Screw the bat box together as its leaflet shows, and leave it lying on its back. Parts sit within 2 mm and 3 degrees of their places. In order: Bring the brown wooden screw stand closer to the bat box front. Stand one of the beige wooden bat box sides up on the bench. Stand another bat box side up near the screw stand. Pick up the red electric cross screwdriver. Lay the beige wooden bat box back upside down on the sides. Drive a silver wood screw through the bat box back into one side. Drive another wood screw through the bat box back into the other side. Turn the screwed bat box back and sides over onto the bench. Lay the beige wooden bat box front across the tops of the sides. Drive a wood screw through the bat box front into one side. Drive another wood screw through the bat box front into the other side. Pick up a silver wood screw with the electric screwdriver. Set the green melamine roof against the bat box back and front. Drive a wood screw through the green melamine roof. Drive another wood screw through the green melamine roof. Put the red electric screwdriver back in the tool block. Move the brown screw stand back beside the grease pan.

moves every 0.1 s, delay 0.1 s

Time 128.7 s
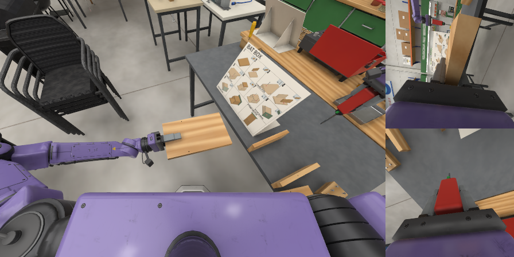C560 R657596337504600501479500598046e630550257 L486627313597501526499600500022e373576269 E500560

B500500472
R501498497 L501497498 B500500459
R502498496 B500500447
R502499497 B500500437
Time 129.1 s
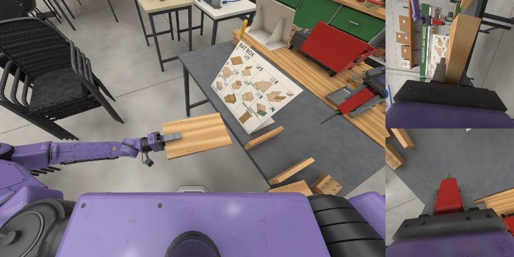C560 R657595337505600501479500598046e631550254 L487627313597501526499600500022e374576271 E500560

B500500430
L500499500 B500500424
R500498498 B500500419
B500500416
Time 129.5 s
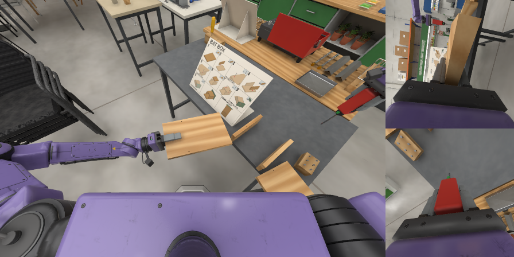C560 R658596336504600501479500598046e632550252 L487627313597501526499600500022e375576272 E500560

B500500416
B500500417
B500500421
B500500426
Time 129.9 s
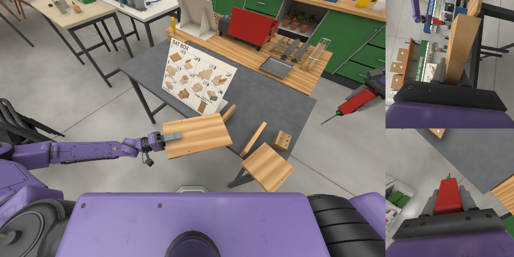C560 R658596336504600501479500598046e631550252 L487627313597501526499600500022e374576272 E500560

B500500434
R498498500 B500500442
B500500452
B500500464
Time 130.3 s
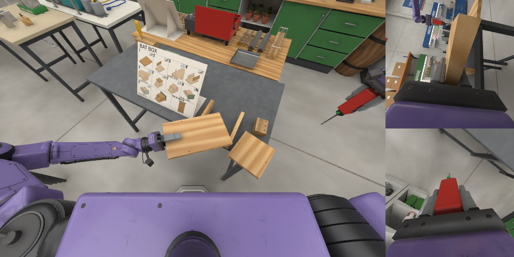C560 R658596336504600501479500598046e631550254 L487627313597501526499600500022e374576270 E500560

B500500477
R498497501 L498498499 B500500490
R497497502
hold
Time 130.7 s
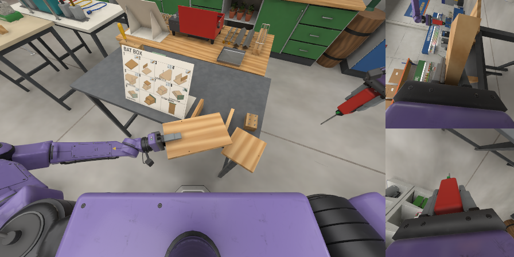C560 R657596337504600501479500598046e630550256 L487627313597501526499600500022e373576268 E500560

hold
R500499499 L499499499
hold
hold
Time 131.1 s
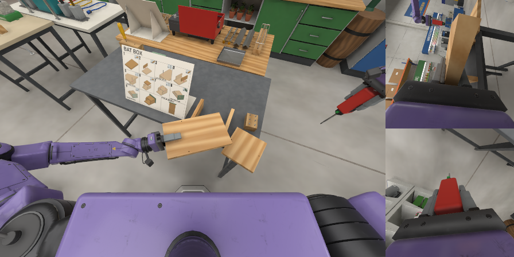C560 R657596337504600501479500598046e630550256 L486627313597501526499600500022e373576268 E500560

hold
hold
L499499499500500500500
hold
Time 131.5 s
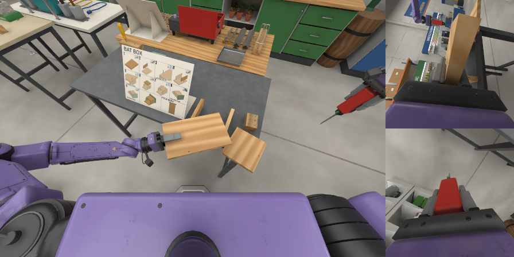C560 R657596337504600501479500598046e630550256 L486627313597501526499600500022e373576268 E500560

hold
hold
hold
R477500501497503504500 L503484503501497498500
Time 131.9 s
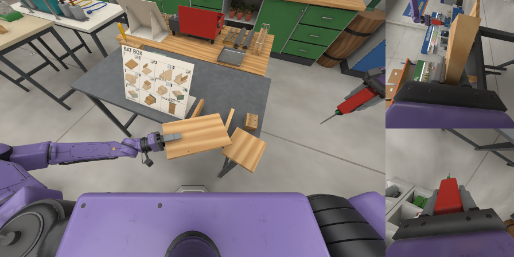C560 R657596337504600501479500598046e630550256 L486627312597503526497600500022e373575268 E500560

R455501502494506507500 L508472507501494497500
R438502503492508508500 L516471514501488496500
R435501503493510507500 L520484519501484496500
R435501504495511505500 L525494522501481497500
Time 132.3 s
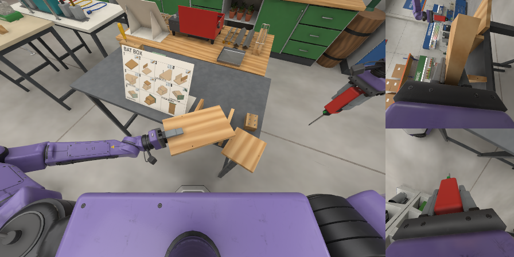C560 R640597338496600493487507599046e629548259 L491619317592500539499600500022e373578267 E500560

R437501505497512504500 L526497523500480498500
R438502505499513502500 L527498522500479498500
R438501505500514500500 L525498520498480497500
R438501505501514498500 L518499513487487489500e520521520
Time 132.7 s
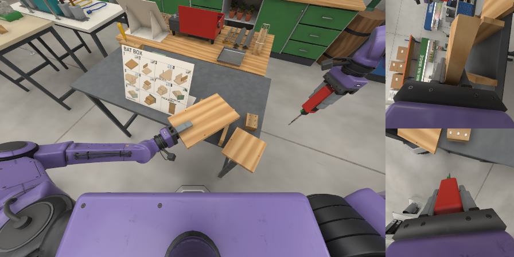C560 R617598339493599491503509600046e628547261 L500619326578500562501600499022e380588276 E500560

R438501506501515497500 L509499506474495478500e510515506
R438501506502515496500 L501499501465500469500
R437501506503515494500 L499498499463500466500
R438501506503515494500 L499498499463500466500
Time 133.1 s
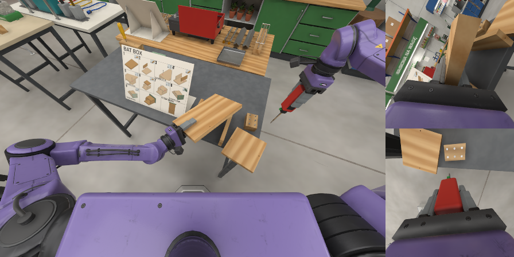C560 R596599342497600494521507598046e625544266 L502619328576500566531588464022e382591277 E500560

R441503506503514494500 L500499499463500466500
R453509505503512495500 L500498500463500467500
R466514503503509496500 L500499500463500467500e499509493
R481512500 L500498499463500467500
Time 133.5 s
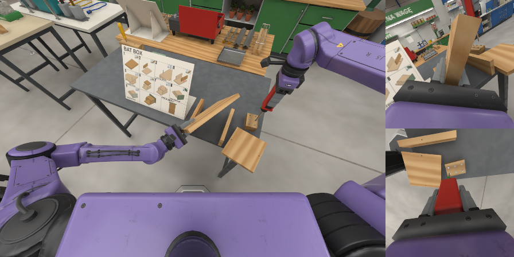C560 R578602343504600497536501593046e620540273 L502619328575500566559543432022e382593276 E500560

L501498499463500466500
L500498499462500466500
R500499499 L500498499462500467500
L500499499462501467500
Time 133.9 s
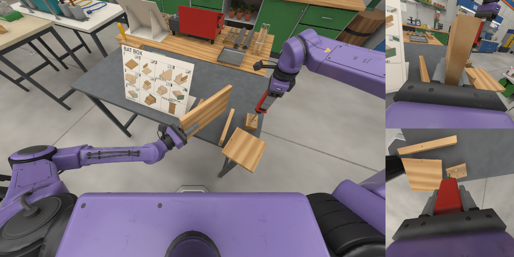C560 R576604343504600498537500593046e619540274 L502619328575500566565481426022e382596274 E500560

L500498499463500467500
L499498500463500466500e500510492
L500498499463500467500
L500498499463500467500
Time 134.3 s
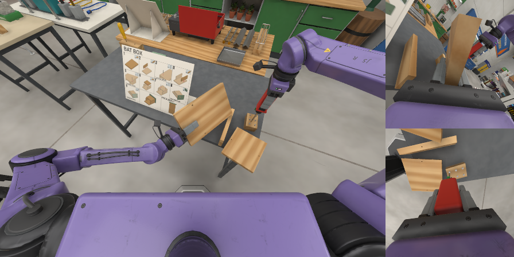C560 R576604343504600498537501593046e620540274 L502619328576500565545427448022e382598271 E500560

L500498499464500468500e501512489
L501498499470500473500e502527475
L500499499477500479500e505538463
L499498499483500483500e508540459
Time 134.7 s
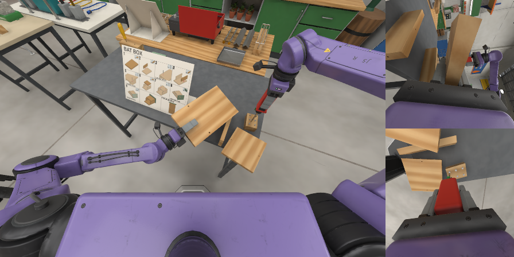C560 R576604343504600498537501593046e620540274 L503619328576501565516403483022e382605264 E500560

L498497499485499484500e510534463
L503500503488496487500e517533473
L512506512493489491500
L521511519498482496500
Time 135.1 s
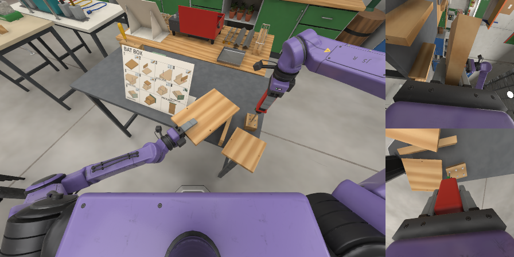C560 R576604343504600498537500593046e620540275 L503620329572500569500400500022e388617255 E500560

L526514522500479498500e555545499
L528515521501479499500
L527515521501480499500
L522516518501482499500
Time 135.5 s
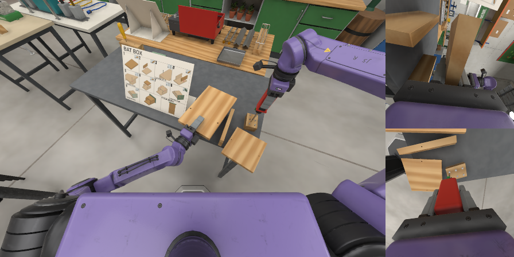C560 R576604343504600498537501593046e619540274 L512626338551500586499400501022e408632255 E500560

L516519512501487499500
L510518506502493500500
L506513502502497500500
L502506501
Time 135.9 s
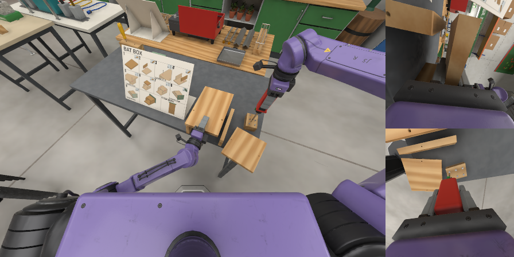C560 R576604343504600498537501593046e619540274 L516633342539500592499400500022e420637253 E500560

hold
L500499499
hold
hold
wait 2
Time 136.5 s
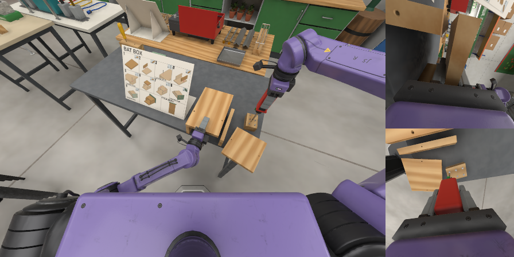C560 R576604343504600498537501593046e619540274 L517634342539500592499400500022e420637253 E500560

hold
R500498499
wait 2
R500502499500500499500
R500505499
R499508499
R499508500
R499508500
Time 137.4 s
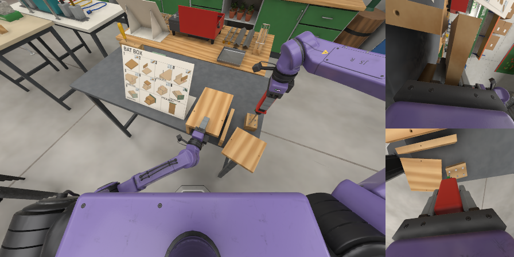C560 R576606343505600498538500593046e619541275 L517634342539500592499400500022e420637253 E500560

R499507500
R500506499
hold
hold
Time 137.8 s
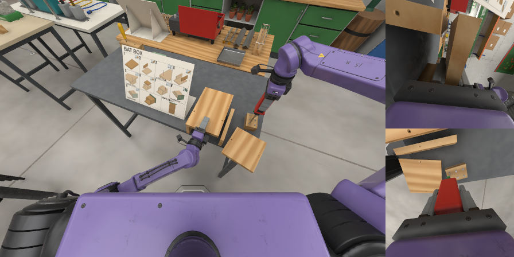C560 R576608344505600498537500593046e620542276 L517634342539500592499400500022e421637254 E500560

R501502500
R501498500
R500492500
R500482499
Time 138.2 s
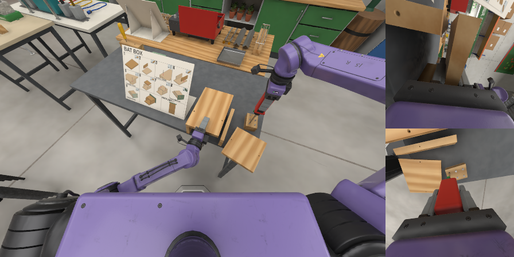C560 R576607344504600498537500593046e620541275 L517634342539500592499400500022e420637253 E500560

R499472499
R499464499
R496461499
R483460503500501500500
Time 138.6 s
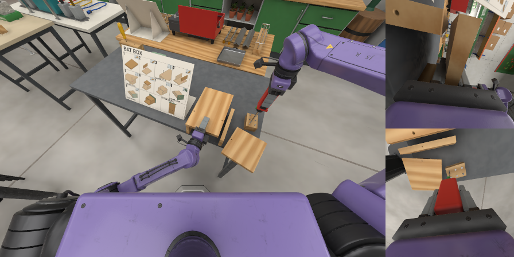C560 R576598344505600498537500593046e618537274 L517634342539500592499400500022e420637253 E500560

R467462506499502500500
R454463509
R449464509499502500500
R448465509
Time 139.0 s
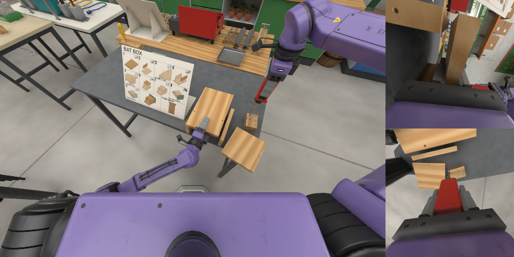C560 R564585346505600497539501592046e608529280 L517634342539500592499400500022e420637253 E500560

R448468508500502500500
R446475509
R443483508
R441491508
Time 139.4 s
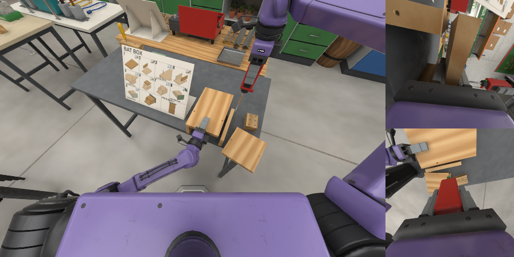C560 R545574349505600496541502591046e594524287 L517634342539500592499400500022e420637253 E500560

R440497507501499500500
R440502507
R440505506501498501500
R440506506501498501500
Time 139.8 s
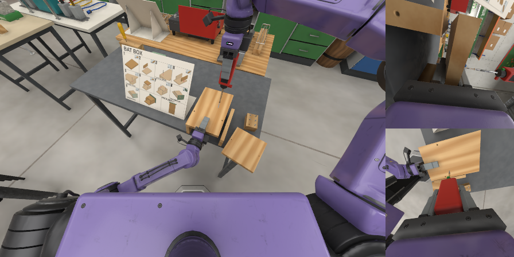C560 R524574351505600496540501592046e578524295 L517634342539500592499400500022e420637253 E500560

R443508506
R454512505502499500500
R469515503
R485512501501499500500
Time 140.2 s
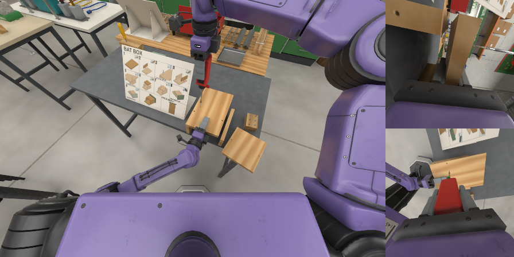C560 R505577353505600497538501592046e565527299 L517634342539500592499400500022e421637253 E500560

R494508500
hold
hold
R499499499
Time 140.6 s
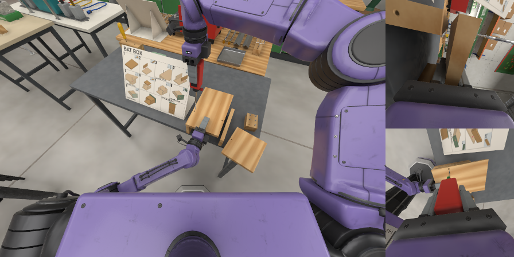C560 R502581353505600497538501593046e563528300 L517634342539500592499400500022e420637253 E500560

hold
hold
hold
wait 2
R500500499 L501501499
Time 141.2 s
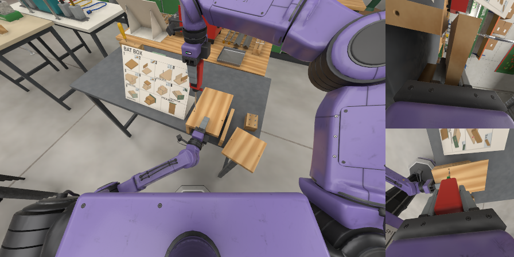C560 R502581353505600497538501593046e563528300 L517634342539500592499400500022e420637253 E500560

R500501499 L501504499502501500500
R500503499 L502505499
R500503499 L500503500
R500503499 L500502500
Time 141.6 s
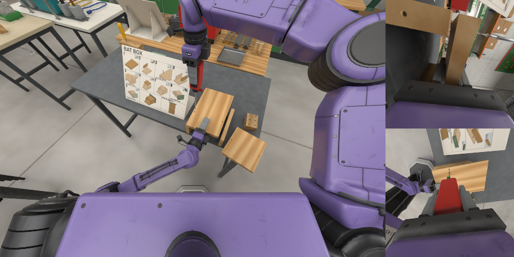C560 R502582353505600497538501593046e563528300 L517636342540500592499400500022e420637253 E500560

R500503499 L500501500
L500501499
L500501499
hold
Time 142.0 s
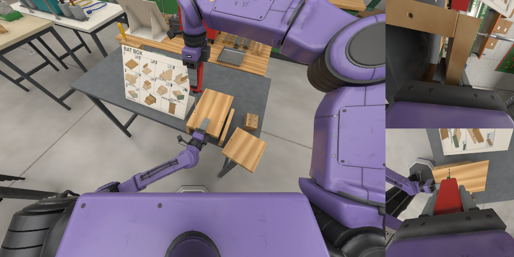C560 R502583353505600497538501593046e564529301 L517637342540500592500400500022e420637253 E500560

hold
hold
R499502500
R498506500501500501500
R498508499
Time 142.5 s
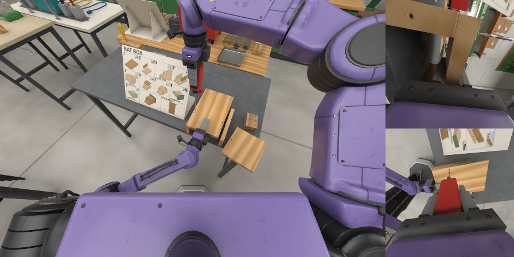C560 R502584354505600497538501593046e564529301 L517637342540500592501400500022e420637254 E500560

R499507499
R500506499
R500506500
R500506500
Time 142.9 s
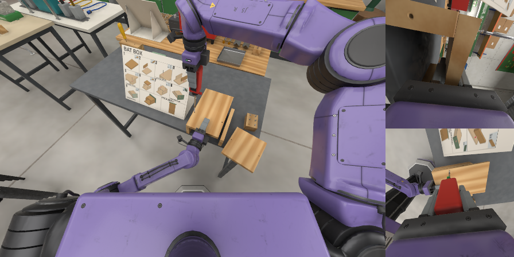C560 R501587353504600498538500593046e565530302 L517637342540500592501400500022e420637254 E500560

R500506500
R500506499
R500506499
hold
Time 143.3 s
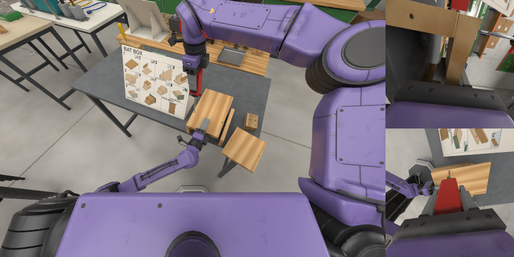C560 R502589354504600498538500593046e565532302 L517637342540500592501400499022e420637254 E500560

hold
R499499500
hold
hold
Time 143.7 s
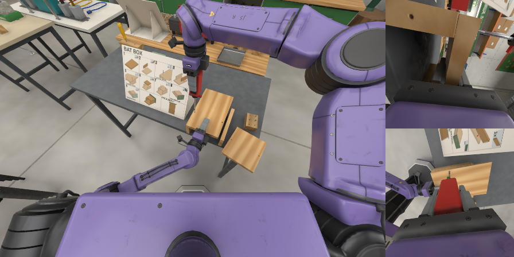C560 R501590354504600498538500593046e565532303 L517637342540500592501400500022e420637254 E500560

hold
R500496499 L500495499
R500493499 L500492499
R500492500 L500492500
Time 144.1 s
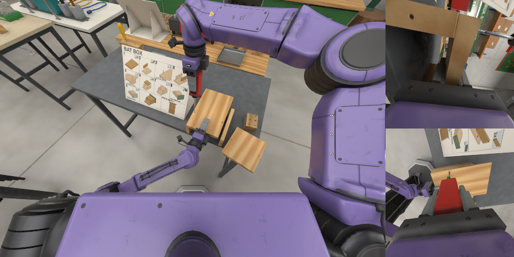C560 R501590353504600498538500593046e565531302 L517637342540500592500400500022e420637253 E500560

R499495500
L499498500
R500501499 L499500500e501501497
R500502499 L500501500e501501496
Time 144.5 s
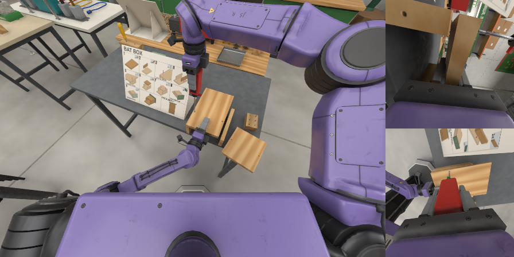C560 R501589354504600498538500593046e565531302 L517636342540500592499400500022e420637253 E500560

R500502499 L500501499
R500501499 L501501499
R500501499 L500501499
R500501499
